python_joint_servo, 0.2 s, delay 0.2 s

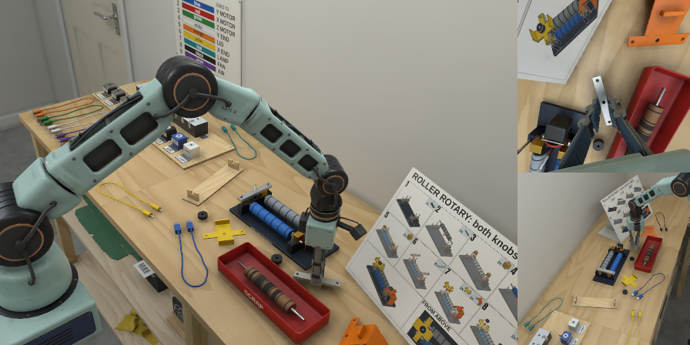R joints 10 54 -13 81 15 46 28, 584 -189 37, 1 -1 -100, -83 -56 0, 17. Torso joints 435. Base. Camera -72 -739 888, 54 63 -56, 77 -64 2
arm.servo_j([0.180, 0.942, -0.230, 1.421, 0.256, 0.798, 0.486])
arm.gripper.move(0.017)
torso.move(0.435)
base.move(0.000, 0.000, 0.000)

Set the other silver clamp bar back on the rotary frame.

arm.servo_j([0.151, 0.868, -0.134, 1.330, 0.124, 0.951, 0.182])
arm.gripper.move(0.000)
